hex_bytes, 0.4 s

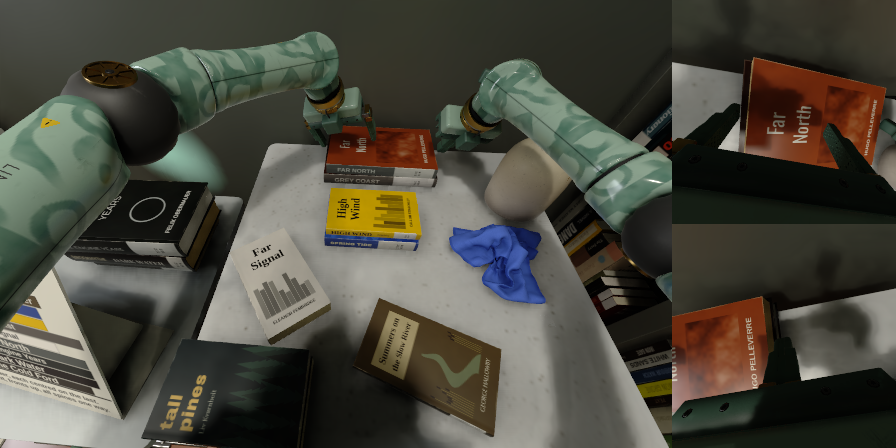R 247 387 535, -12 87 48, 99 14 0, 0. L 26 374 550, 31 90 32, 95 -27 -18, 110. Base. Head 9 52. Camera 1193, 0 78 62, 100 0 0

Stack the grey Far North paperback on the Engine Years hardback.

7CD76087B800800800FFF7E3888892800800800005800800800800800
